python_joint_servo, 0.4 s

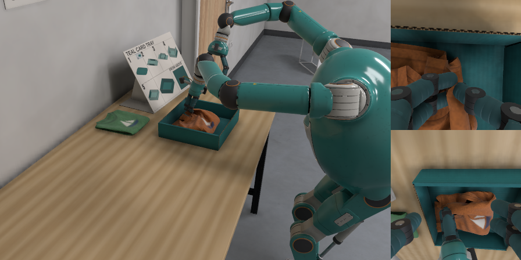R joints 129 73 -100 92 123 -62 -138, 577 -170 982, 13 37 -92, -99 8 -11, 76, tips 0 -47 146, 12 46 147, -12 46 147. L joints 105 26 -67 67 -109 79 -33, 630 -49 861, 27 -12 -96, -11 -99 9, 0, tips 0 5 142, 12 -6 144, -12 -8 145. Torso joints 406. Base. Camera 213 1318 1548, 24 -84 -48, -96 -29 3
right.servo_j([2.248, 1.268, -1.750, 1.601, 2.145, -1.083, -2.411])
right.gripper.move(0.076)
right.move_thumb(0.000, -0.047, 0.146)
right.move_index(0.012, 0.046, 0.147)
right.move_middle(-0.012, 0.046, 0.147)
left.servo_j([1.836, 0.453, -1.168, 1.163, -1.905, 1.384, -0.570])
left.gripper.move(0.000)
left.move_thumb(0.000, 0.005, 0.142)
left.move_index(0.012, -0.006, 0.144)
left.move_middle(-0.012, -0.008, 0.145)
torso.move(0.406)
base.move(0.000, 0.000, 0.000)

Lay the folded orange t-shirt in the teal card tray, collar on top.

right.servo_j([2.254, 1.287, -1.738, 1.595, 2.162, -1.117, -2.424])
right.gripper.move(0.121)
right.move_thumb(0.000, -0.069, 0.146)
right.move_index(0.012, 0.070, 0.146)
right.move_middle(-0.012, 0.070, 0.146)
left.servo_j([1.864, 0.381, -1.204, 1.061, -1.924, 1.404, -0.580])
left.move_thumb(0.000, -0.017, 0.128)
left.move_index(0.012, 0.013, 0.134)
left.move_middle(-0.012, 0.012, 0.134)
